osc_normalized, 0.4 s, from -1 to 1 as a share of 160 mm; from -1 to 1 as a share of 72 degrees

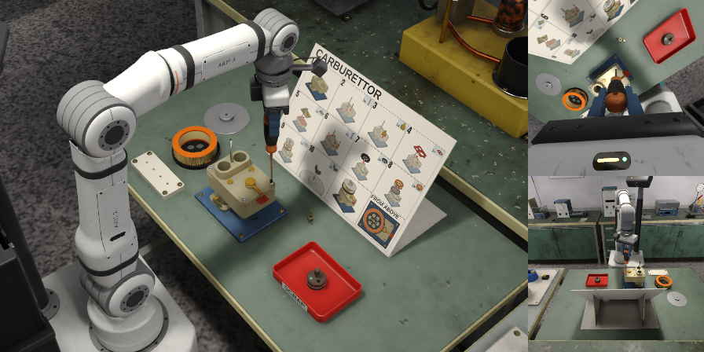R 460 40 281, -1 0 -100, -49 -87 0, 31. Base. Camera -184 -829 1292, 40 55 -73, 81 -58 0

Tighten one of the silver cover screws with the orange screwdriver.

[-0.014, -0.006, -0.001, -0.004, -0.004, -0.683, 1.00, 0.000, 0.000, 0.000]
